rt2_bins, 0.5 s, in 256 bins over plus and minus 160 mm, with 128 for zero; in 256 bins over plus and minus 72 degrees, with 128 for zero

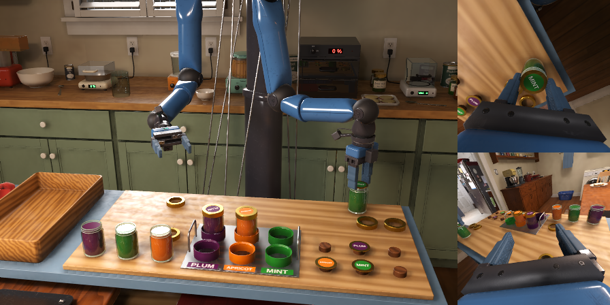R 429 154 184, 33 93 -17, 94 -33 0, 86. L 65 608 112, 0 0 -100, -100 6 0, 52. Base. Camera 1239 1386 731, -60 -71 -36, -76 65 -2

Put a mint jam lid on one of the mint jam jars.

0 128 128 128 128 128 128 22 128 128 128 128 128 128 50 128 128 128
